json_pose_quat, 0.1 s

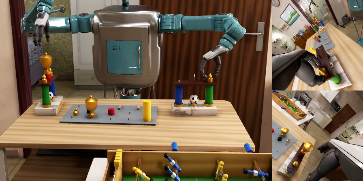R 462 -329 317, 0 0 -100, 100 0 0, 96, tips 15 -12 123, 21 106 124, 4 106 125. L 479 472 184, 0 -1 -100, -43 90 -1, 36, tips 15 -22 124, 23 -72 125, 6 -72 125. Base. Camera 2275 473 617, -94 -18 -27, -19 98 -1
{"right": {"position": [0.462, -0.329, 0.317], "rotation": [0.000, 0.707, 0.707, 0.000], "gripper": 0.096, "thumb": [0.015, -0.012, 0.123], "index": [0.021, 0.106, 0.124], "middle": [0.004, 0.106, 0.125]}, "left": {"position": [0.479, 0.472, 0.184], "rotation": [0.000, 0.220, -0.975, 0.004], "gripper": 0.036, "thumb": [0.015, -0.022, 0.124], "index": [0.023, -0.072, 0.125], "middle": [0.006, -0.072, 0.125]}, "base": [0.000, 0.000, 0.000]}

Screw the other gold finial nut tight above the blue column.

{"left": {"position": [0.482, 0.461, 0.219], "rotation": [0.001, 0.220, -0.975, 0.003], "gripper": 0.040, "thumb": [0.016, -0.019, 0.124], "index": [0.023, -0.074, 0.125], "middle": [0.006, -0.075, 0.125]}}
